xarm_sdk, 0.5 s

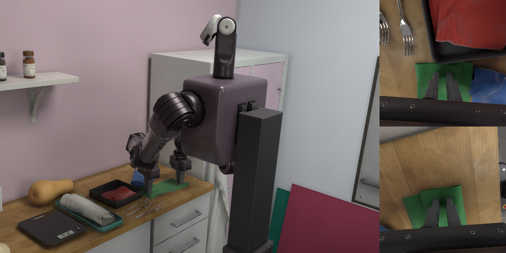R 448 -277 900, 1 -5 -100, -99 14 -2, 13. L 479 -91 901, 2 0 -100, 98 -18 1, 13. Base. Camera -739 1156 1708, 60 -75 -27, -77 -64 6
right.set_servo_cartesian([447.9, -277.0, 900.2, -179.1, -2.7, -98.3])
right.set_gripper_position(100)
left.set_servo_cartesian([479.0, -90.5, 900.7, 179.2, -0.2, 79.7])
left.set_gripper_position(103)
base.move(0.0, 0.0, 0.0)

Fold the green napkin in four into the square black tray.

right.set_servo_cartesian([447.7, -277.0, 892.6, -179.0, -2.7, -98.3])
left.set_servo_cartesian([479.1, -90.0, 893.5, 179.1, -0.2, 79.7])
base.move(0.0, 0.1, 0.0)
